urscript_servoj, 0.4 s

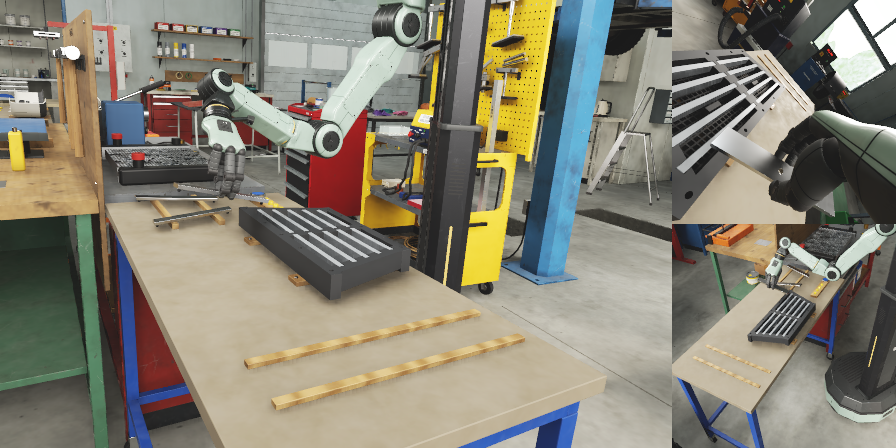R joints -37 32 87 39 -100 -73, 483 470 128, 14 14 -98, -51 86 5, 31, tips 19 30 148, 32 79 151, 8 81 150, -13 51 68. Torso joints 685. Base. Camera 206 1646 398, 1 -96 -28, -100 -3 5
servoj([-0.6465, 0.5625, 1.5216, 0.6856, -1.7463, -1.2802])
rq_move(187)
set_thumb([0.019, 0.030, 0.148])
set_index([0.032, 0.079, 0.151])
set_middle([0.008, 0.081, 0.150])
set_ring([-0.013, 0.051, 0.068])
set_torso([0.685])
set_base([0.000, 0.000, 0.0000])

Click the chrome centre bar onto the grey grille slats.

servoj([-0.7954, 0.4774, 1.6417, 0.6574, -1.7288, -1.1112])
rq_move(220)
set_thumb([0.021, 0.047, 0.145])
set_index([0.029, 0.069, 0.148])
set_middle([0.008, 0.074, 0.147])
set_ring([-0.013, 0.050, 0.068])
set_base([0.000, 0.000, 0.0002])
